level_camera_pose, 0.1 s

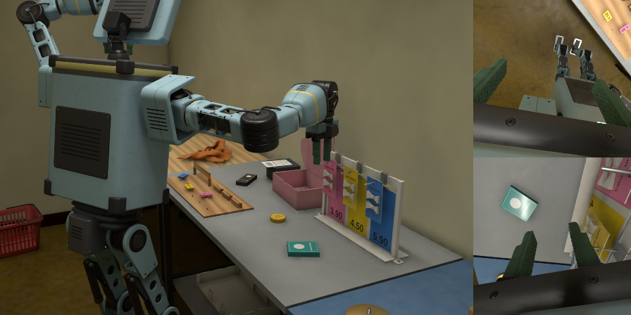R 264 474 1581, 2 100 -2, 69 -1 72, 42. L -456 189 2078, 0 100 0, 84 0 -54, 110. Base. Camera 747, 0 28 96, 100 0 0
R566619645502600498569499572042 L386547770500600500584500446110 B500500500

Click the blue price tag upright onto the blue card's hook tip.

R555620654501600499558500581042
